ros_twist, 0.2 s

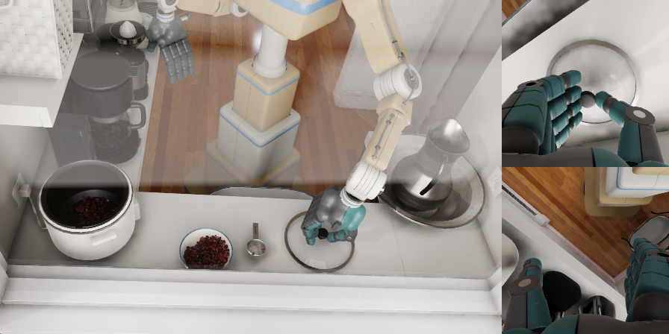R 305 -241 43, 0 0 -100, 0 100 0, 156, tips 0 -96 181, 43 93 184, 14 93 184, -14 93 184, -43 93 184. L 421 628 50, 6 -16 -99, -38 91 -17, 22, tips 0 30 180, 43 -18 183, 14 -18 183, -14 -18 183, -43 -18 183. Camera 1168 919 1166, -51 -40 -76, -72 69 12

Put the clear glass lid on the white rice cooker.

right_twist: {linear: {x: 0.000, y: 0.000, z: 0.000}, angular: {x: 0.00, y: 0.00, z: 0.00}}
right_gripper: {position: 0.156}
right_thumb: {thumb_x: 0.000, thumb_y: 0.000, thumb_z: 0.000}
right_index: {index_x: 0.000, index_y: 0.000, index_z: 0.000}
right_middle: {middle_x: 0.000, middle_y: 0.000, middle_z: 0.000}
right_ring: {ring_x: 0.000, ring_y: 0.000, ring_z: 0.000}
right_little: {little_x: 0.000, little_y: 0.000, little_z: 0.000}
left_twist: {linear: {x: 0.000, y: 0.002, z: 0.016}, angular: {x: 0.00, y: 0.00, z: 0.00}}
left_gripper: {position: 0.007}
left_thumb: {thumb_x: 0.000, thumb_y: 0.000, thumb_z: 0.000}
left_index: {index_x: 0.000, index_y: 0.000, index_z: 0.000}
left_middle: {middle_x: 0.000, middle_y: 0.000, middle_z: 0.000}
left_ring: {ring_x: 0.000, ring_y: 0.000, ring_z: 0.000}
left_little: {little_x: 0.000, little_y: 0.000, little_z: 0.000}
